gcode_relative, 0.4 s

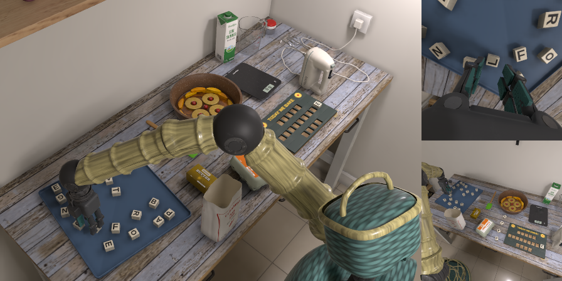R 792 82 66, -1 1 -100, -100 1 1, 40. Base. Camera 147 506 1217, 33 -59 -74, -85 -52 4

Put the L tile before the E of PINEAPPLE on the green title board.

G91 G1 X1.3 Y1.0 Z-11.3 A0.0 B-0.5 C2.0 S34.1
